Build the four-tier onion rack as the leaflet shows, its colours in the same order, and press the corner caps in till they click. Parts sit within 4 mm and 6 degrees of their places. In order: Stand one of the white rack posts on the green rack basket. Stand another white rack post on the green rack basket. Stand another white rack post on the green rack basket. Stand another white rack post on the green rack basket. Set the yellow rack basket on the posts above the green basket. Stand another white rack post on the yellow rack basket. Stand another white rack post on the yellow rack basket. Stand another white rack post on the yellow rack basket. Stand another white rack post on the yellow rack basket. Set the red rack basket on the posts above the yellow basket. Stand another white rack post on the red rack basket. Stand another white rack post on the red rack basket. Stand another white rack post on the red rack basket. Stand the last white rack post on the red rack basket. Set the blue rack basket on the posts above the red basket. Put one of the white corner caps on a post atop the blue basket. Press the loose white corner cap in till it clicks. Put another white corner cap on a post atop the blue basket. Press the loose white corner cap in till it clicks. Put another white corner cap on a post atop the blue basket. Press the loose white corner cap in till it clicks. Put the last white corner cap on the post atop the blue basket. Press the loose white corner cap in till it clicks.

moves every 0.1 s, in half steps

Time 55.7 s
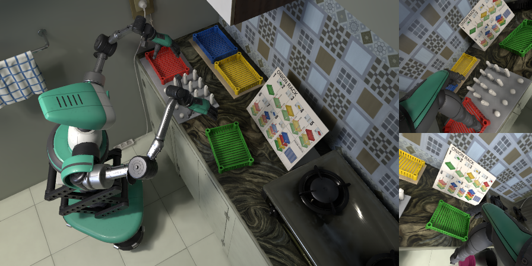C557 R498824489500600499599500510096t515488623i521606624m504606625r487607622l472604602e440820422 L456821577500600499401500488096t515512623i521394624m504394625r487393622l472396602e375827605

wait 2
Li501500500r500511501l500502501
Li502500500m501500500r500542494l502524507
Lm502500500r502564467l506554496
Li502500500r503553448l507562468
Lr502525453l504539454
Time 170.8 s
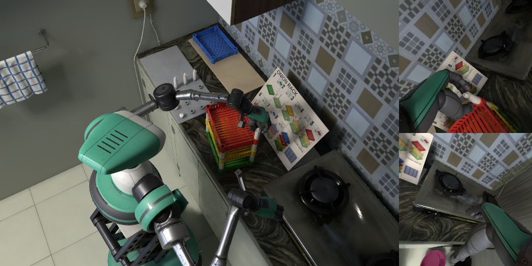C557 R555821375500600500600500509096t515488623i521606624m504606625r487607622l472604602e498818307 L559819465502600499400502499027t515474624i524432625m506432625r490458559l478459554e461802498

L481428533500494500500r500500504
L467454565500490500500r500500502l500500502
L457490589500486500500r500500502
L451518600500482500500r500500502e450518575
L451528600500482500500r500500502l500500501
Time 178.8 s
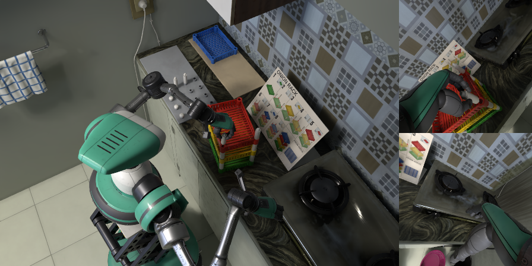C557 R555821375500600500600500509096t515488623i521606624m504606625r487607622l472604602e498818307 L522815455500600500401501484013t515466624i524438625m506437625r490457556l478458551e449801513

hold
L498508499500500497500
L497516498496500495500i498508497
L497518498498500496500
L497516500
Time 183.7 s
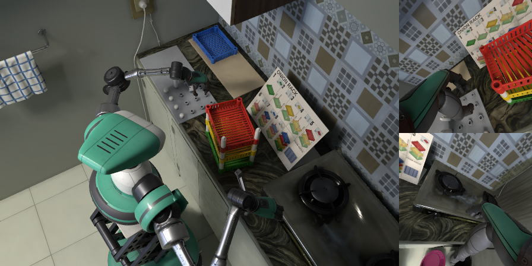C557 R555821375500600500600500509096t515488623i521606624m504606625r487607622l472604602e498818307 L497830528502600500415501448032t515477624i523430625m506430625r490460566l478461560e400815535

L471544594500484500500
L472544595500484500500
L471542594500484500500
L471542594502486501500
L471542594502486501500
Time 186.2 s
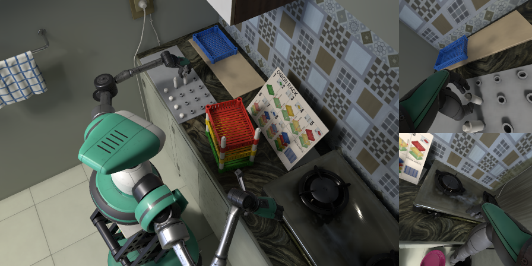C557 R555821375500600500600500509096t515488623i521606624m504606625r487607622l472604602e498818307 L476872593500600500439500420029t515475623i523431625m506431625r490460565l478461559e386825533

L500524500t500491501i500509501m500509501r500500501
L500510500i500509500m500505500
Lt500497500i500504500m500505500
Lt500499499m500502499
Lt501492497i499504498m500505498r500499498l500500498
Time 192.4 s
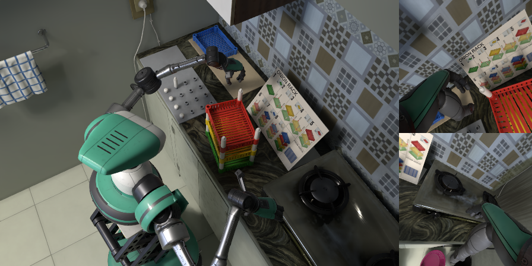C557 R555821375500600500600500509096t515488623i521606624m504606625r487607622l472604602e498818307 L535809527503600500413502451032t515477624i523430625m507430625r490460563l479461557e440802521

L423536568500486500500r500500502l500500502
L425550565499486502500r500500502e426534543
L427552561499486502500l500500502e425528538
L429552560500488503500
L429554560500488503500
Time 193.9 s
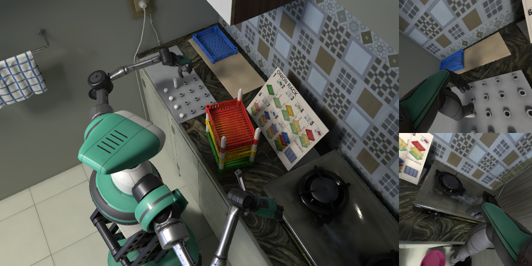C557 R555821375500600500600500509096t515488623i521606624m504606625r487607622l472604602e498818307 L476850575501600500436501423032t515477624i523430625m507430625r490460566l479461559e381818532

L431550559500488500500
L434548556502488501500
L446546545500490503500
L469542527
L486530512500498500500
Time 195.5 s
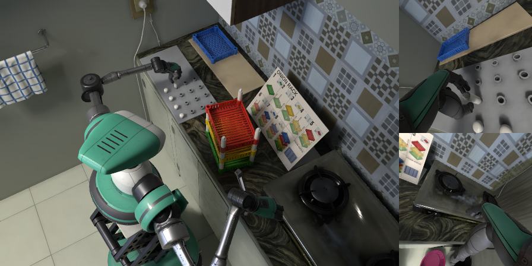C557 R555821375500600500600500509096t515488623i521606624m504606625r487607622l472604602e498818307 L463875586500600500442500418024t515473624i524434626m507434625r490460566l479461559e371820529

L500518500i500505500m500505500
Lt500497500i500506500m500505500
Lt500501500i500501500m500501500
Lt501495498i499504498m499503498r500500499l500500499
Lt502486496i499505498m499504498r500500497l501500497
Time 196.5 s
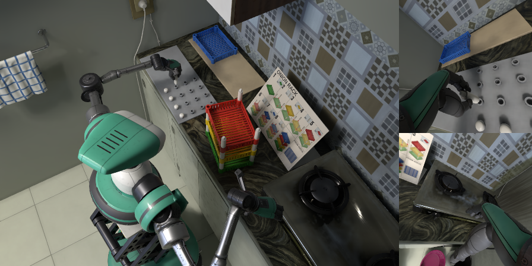C557 R555821375500600500600500509096t515488623i521606624m504606625r487607622l472604602e498818307 L464865584500600501442501419013t515466623i524438625m506438625r490460561l479460554e371819529

L530418443500510500500r500500497l500500498
L540430426500514500500
L545436419499516502500e523490509
L547440416499516502500r500499498l500499498
L547440416500516500500
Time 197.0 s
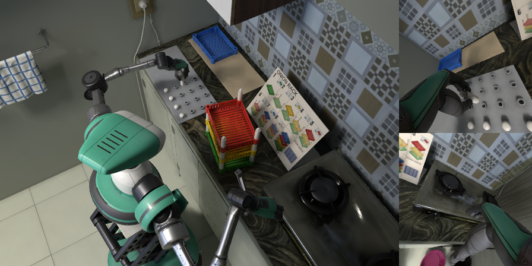C557 R555821375500600500600500509096t515488623i521606624m504606625r487607622l472604602e498818307 L475847564500600501432501427013t515466623i524438625m506438625r491460557l479460552e375817531

L547442416500514500500
L547438416500514500500i498508498r499498499l500499499
L547440416499516502500
L546440417497516500500
L546440417498516499500
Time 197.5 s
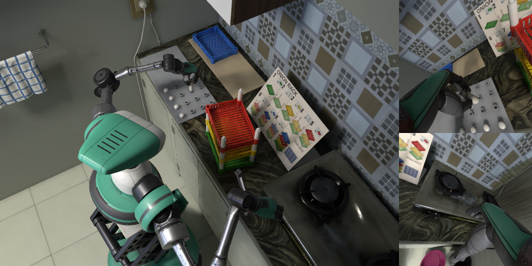C557 R555821375500600500600500509096t515488623i521606624m504606625r487607622l472604602e498818307 L488831542500600500423500437013t515466623i523438625m506438625r490458556l478458551e389816534

L545440415500516500500e568478504
L545440415500516500500
L547440416500516500500
L547444416500514500500
L547452416500514500500
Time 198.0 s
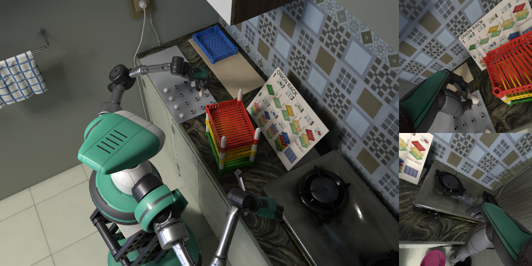C557 R555821375500600500600500509096t515488623i521606624m504606625r487607622l472604602e498817307 L499817522500600501415500447013t515466624i523438625m506438625r490458556l478458551e408811534

L545466419500514500500
L531490441498510499500
L517512465
L506516487
hold
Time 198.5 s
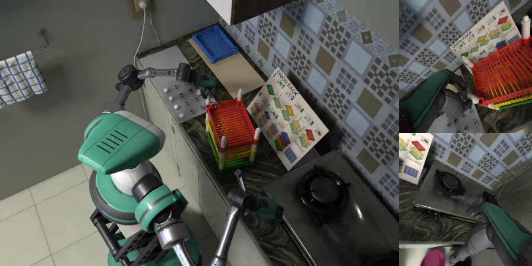C557 R555821375500600500600500509096t515488623i521606624m504606625r487607622l472604602e498817307 L507815509500600500412500453013t515466624i523438625m506438625r490458556l478458551e419809532

hold
Lt500486495m500506498r500499500
L500500500
L498510499500500497500
L498518499499500494500
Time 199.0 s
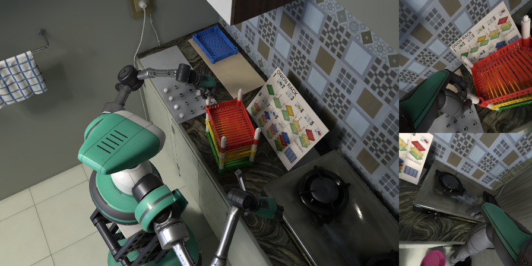C557 R555821375500600500600500509096t515488623i521606624m504606625r487607622l472604602e498817307 L507816509501600500412501453013t514466623i523438625m506438625r490457556l478458551e418810532

L498520499
L498518499e490504503
L500516500e490502503
L500514500
L501512498
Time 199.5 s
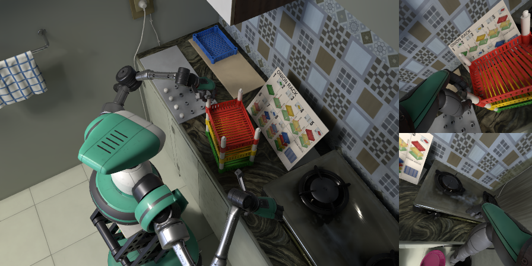C557 R555821375500600500600500509096t515488623i521606624m504606625r487607622l472604602e498818307 L507821509503600500412503453013t514466623i523438625m506438625r490457556l478458551e416812533

L500512500
L500508500
hold
hold
hold
Lt501493498i499504499m500504499
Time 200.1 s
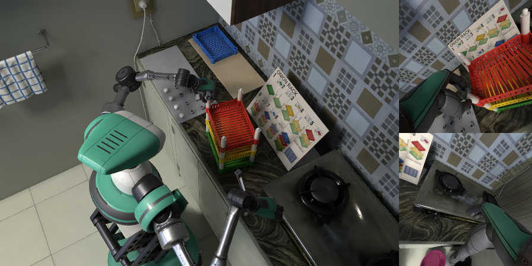C557 R555821375500600500600500509096t515488623i521606624m504606625r487607622l472604602e498818307 L507822509503600500412503453013t514466623i523438625m506438625r490457556l478458551e415812533

Lt500499500i500499500m500500501
Lt500501500m500499500
Lt500501500i500498500m500498500
Lt500502500i500498500m500498499
hold
hold
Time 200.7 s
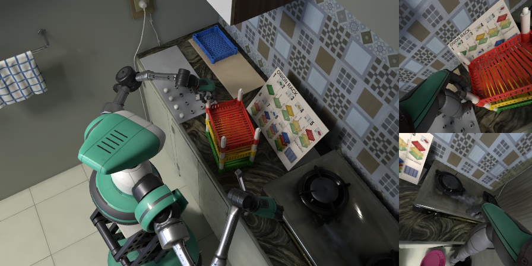C557 R555821375500600500600500509096t515488623i521606624m504606625r487607622l472604602e498818307 L507823509503600500412502453019t514469624i523435625m506435625r490457556l478458551e415812533

Li500499500r500501502l500501501
L500488500t501505500i500496500m500496500r500502504l500502505
L500470500t501506501r500501503l500501504
L498450499r500501506l501502504
L498432499l501501504
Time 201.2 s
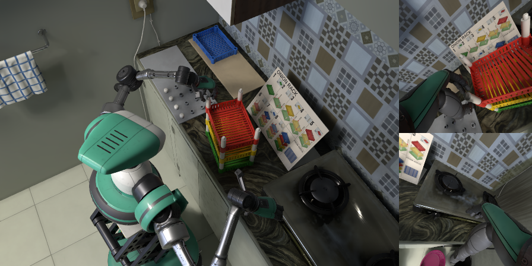C557 R555821375500600500600500509096t515488623i521606624m504606625r487607622l472604602e498818307 L507817509503600500412502453028t515474624i523431625m506431625r490459560l478460555e417810532

L498430499r500501505l501501504
L500444500r500501503
L500466500r500500502
L500484500r500500501l500500501
hold
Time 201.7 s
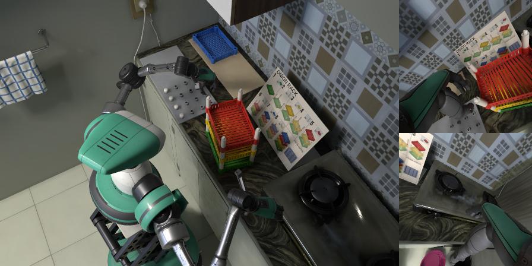C557 R555821375500600500600500509096t515488623i521606624m504606625r487607622l472604602e498818307 L507805509503600500412502453029t514475625i523431625m506431625r490460566l479461559e421804531

hold
hold
B501503499
B504511496
B509523491
B514535487
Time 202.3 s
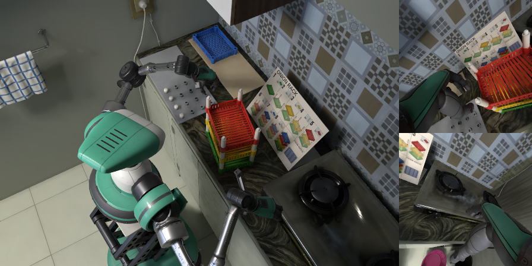C557 R554821375500600501600500509096t515488623i521606624m504606625r487607622l472604602e495818311 L507805510503600500411503454029t515475625i523431625m506431625r490460566l479461559e421804535

B518546483
B521553481
B523558478
B524560477
B524560477
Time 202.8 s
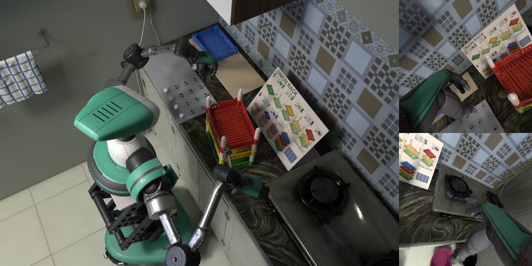C557 R543821398500600500600500501096t515488623i521606624m504606625r487607622l472604602e481818335 L507805535503600500408503461029t515475625i523431625m506431625r490460566l479461559e423804564

B522557479
B520552481
B517544484
B513533487
B508522492
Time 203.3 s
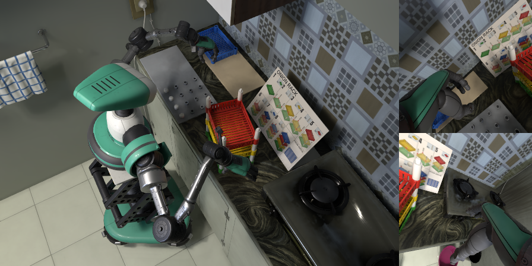C557 R535820418500600500600500494096t515488623i521606624m504606625r487607622l472604602e469818358 L508806557503600499406502467029t515475625i523431625m506431625r490460566l479461559e426805590

B504510496
hold
hold
hold
hold
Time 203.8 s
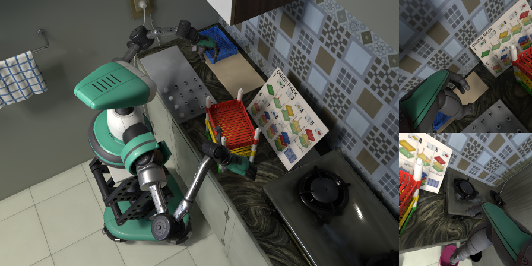C557 R535821417500600501600500494096t515488623i521606624m504606625r487607622l472604602e468818360 L508805557503600500405503468029t515475625i523431625m506431625r490460566l479461559e427805593

hold
L498512520
L499524536500498500500
L497538559500496500500
L496548578500496500500
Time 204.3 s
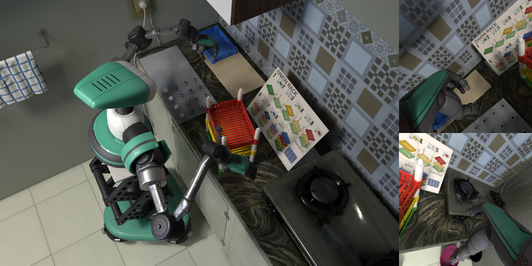C557 R535821418500600500600500494096t515488623i521606624m504606625r487607622l472604602e468818360 L508810565503600499406503466029t515475625i523431625m506431625r490460566l479461559e422808595

L496556590499496502500
L496558593500496500500
L496558590502496501500
L496558590502496501500
L496558590500494500500e457516509
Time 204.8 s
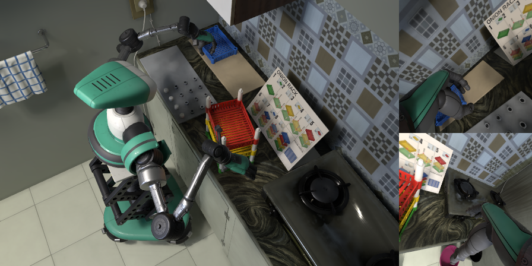C557 R534821418500600500600500494096t515488623i521606624m504606625r487607622l472604602e468818360 L506825588502600499407501463029t515475625i523431625m506431625r490460566l479461559e410816600

L497560591500494500500e458514507
L497558591500496500500
L496560590500496500500
L497558591500494500500
L497558591
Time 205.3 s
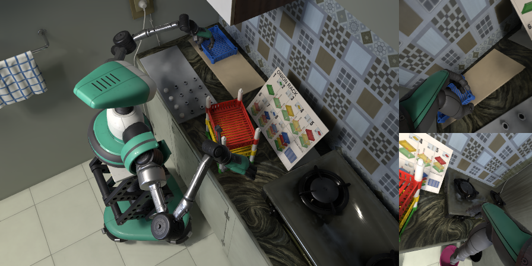C557 R534821418500600500600500494096t515488623i521606624m504606625r487607622l472604602e468817360 L505841612501600499409501459029t515475625i523431625m506431625r490460566l479461559e402820600

L496558590502496501500
L496558590502494501500
L496558590
L497558591501496498500
L497560591501494498500
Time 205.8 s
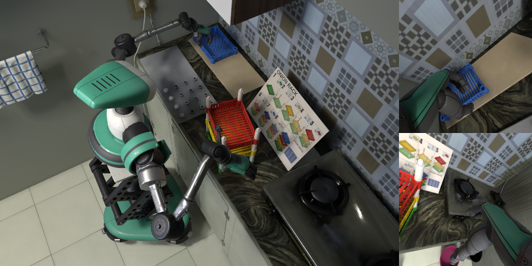C557 R534821418500600500600500494096t515488623i521606624m504606625r487607622l472604602e468817360 L503857636500600499411500455029t515475625i523431625m506431625r490460566l479461559e403824600

L498558589
L496556585502496501500e537506492
L498552577502496501500
L499544553
L502536528501498498500
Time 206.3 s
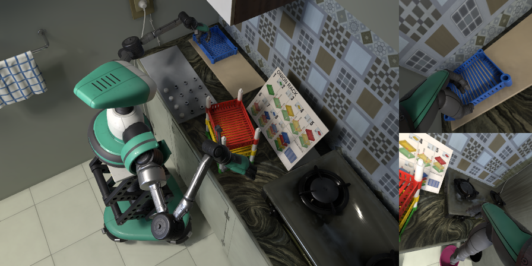C557 R535821418500600500600500494096t515488623i521606624m504606625r487607622l472604602e468817360 L502871657500600499412500452029t515475625i523431625m506431625r490460566l479461559e412826598

L500520510
L502506501
hold
hold
hold
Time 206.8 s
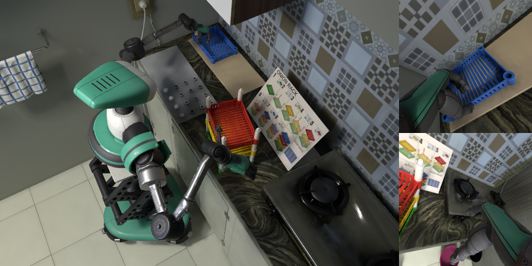C557 R534821418500600500600500494096t515488623i521606624m504606625r487607622l472604602e468817360 L502874658500600500413500452029t515475625i523431625m506431625r490460566l479461559e413827597

hold
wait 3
L497514500t500499500i500501500m500501501
L496532502
L496546502m500501500
L499548502t500496500i500503500m500503500
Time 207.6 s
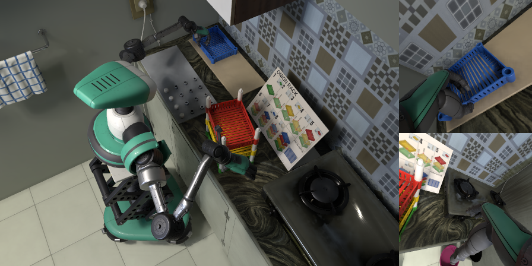C557 R534821418500600500600500494096t515488623i521606624m504606625r487607622l472604602e468817360 L502878658500600500412500452028t515475625i523432625m506432626r490460566l479461559e414829597

L500544500t501495499i500502499m500503499
L500534500t501488497i500506499m500506498r500500498l500499498
L500518500t500497500i500501500m500501500r500500501l501500500
Lt501491497i500505499m500504498r500500499l501500499
Lt500505501i500499500m500499501r500500501l500500501
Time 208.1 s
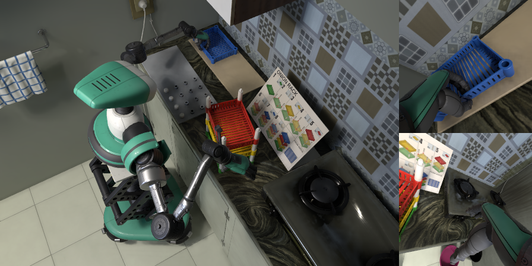C557 R535821418500600500600500494096t515488623i521606624m504606625r487607622l472604602e468817360 L502887659500600500412500452015t515466623i523436625m506436624r490460566l479461559e415832596

Lt500502501i500501501m500501501
Lt499502502i500502501m500502502l500500501
Lt499498501m500504501
Lt500496500i500506500m500505500
Lt500495500i500505500m500506500
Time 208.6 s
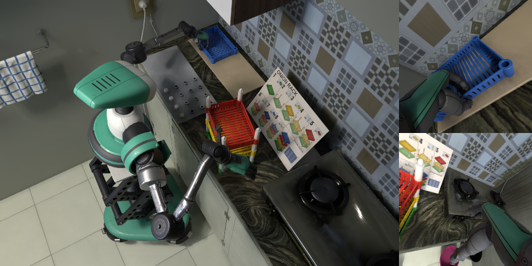C557 R535821418500600500600500494096t515488623i521606624m504606625r487607622l472604602e468817360 L502887659500600500412500452011t515466624i524440626m506440626r490460566l479461560e415832596

Lt500495500i500505500m500506500
Lt500496500i500506500m500506500
Lt500501500i500506500m500506500
Lt500496498i500502499m500503498
Lt501485495i498505497m500506496r500500498l500500498
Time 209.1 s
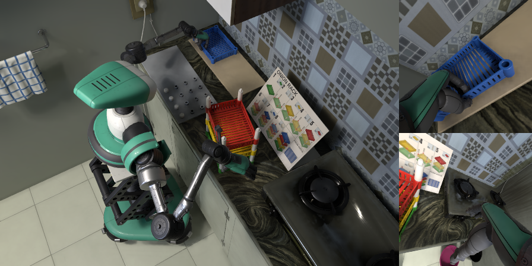C557 R535821418500600500600500494096t515488623i521606624m504606625r487607622l472604602e468817360 L502887659500600500413500452002t515464625i524447626m506448626r490460566l479461560e415832596

Lt503475490i498507496m499508494r500500497l501500497
Lt503474489i498510495m499510494
Li498511495m499512493r500500497l501499497
L500498500501500498500t504471486i497514494m499515492r500500497
L498496499506500487500t507457471i494522488m497523485l500500498
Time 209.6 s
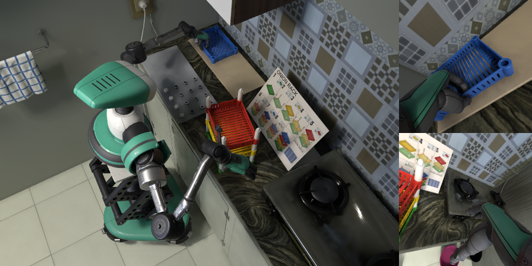C557 R535821418500600500600500494096t515488623i521606624m504606625r487607622l472604602e468817360 L502887659501600500412501452000t515460624i524447625m507447625r490460562l479460555e414832596

L496492499513500478500t509450462i493526485m496526482r500500497l500500498
L491490499515500472500t510450461i492527484m499527481l500500498
L492482497515500469500r500499497l500499498
L495460497513500475500t509452462i493528483m497528480l500499498e444490510
L498434496509500484500t509453463r500499498e460476511
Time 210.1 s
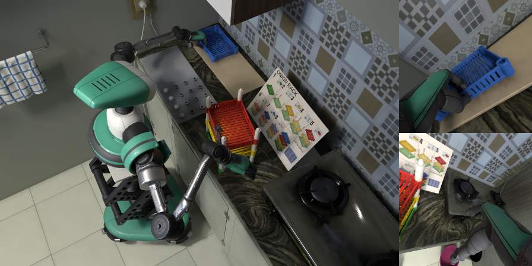C557 R534821418500600500600500494096t515488623i521606624m504606625r487607622l472604602e468817360 L501884659521597512415524453000t516458623i524446625m506446626r490459558l479460553e398834598

L500412497505500489500
L498410499504500491500t509454464i493529482m497529478r499499499l500499499
L497424500503500492500
L497446500
L500472500501500498500t509454465i493530482r500499499
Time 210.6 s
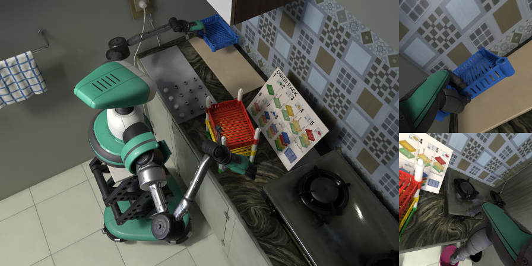C557 R534821418500600500600500494096t515488623i521606624m504606625r487607622l472604602e468818360 L501863658529594516418533454000t515457622i524446625m506446626r490458557l478458551e393828600

hold
hold
L500498500500500497500
L498498499
hold
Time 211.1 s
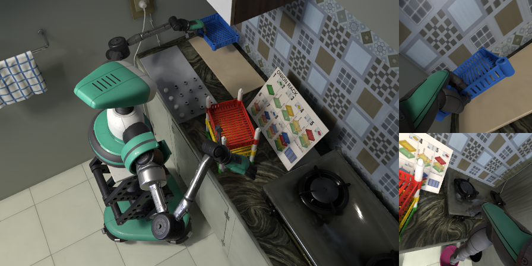C557 R535821418500600500600500494096t515488623i521606624m504606625r487607622l472604602e468818360 L501862659530594516418534454000t515457622i524446625m506446626r490458556l478458551e393828600

L500496497
L499488480501502498500
L499478460501504498500
L499464436501506498500
L500454417501508498500
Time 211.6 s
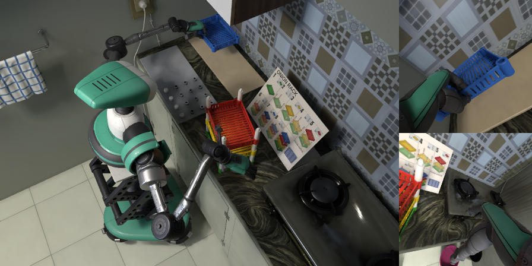C557 R535821418500600500600500494096t515488623i521606624m504606625r487607622l472604602e468818360 L501858651531594516417535456000t515457622i524446625m506446626r490458556l478458551e389827600

L501448405501510498500t508454466m497530477r500499500
L499448401500512500500
L499446401500512500500
L500444402500510500500
L500446402501510498500
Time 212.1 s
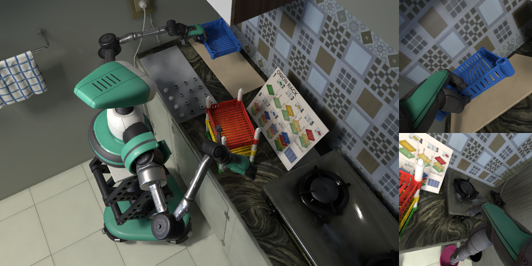C557 R535821418500600500600500494096t515488623i521606624m504606625r487607622l472604602e468818360 L502845626532594514413535464000t515457622i524446625m506446626r490457556l478458551e382822600

L501446401500510497500e497484500
L499446401498512499500
L499446401500512500500
L500448402500510500500
L501446401501510498500
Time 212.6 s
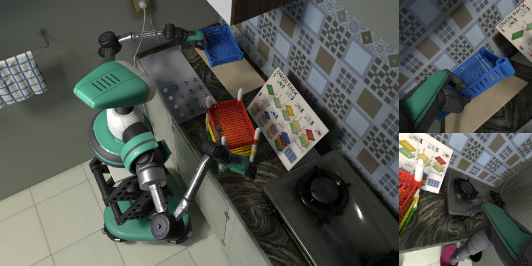C557 R534821418500600500600500494096t515488623i521606624m504606625r487607622l472604602e468817360 L502831599534593511411536473000t515457622i524446625m506446626r490457556l478458551e384820600

L500448402500510497500
L500446402500512497500
L500446402500512500500
L500446402500510500500e558490501
L500448402500510500500
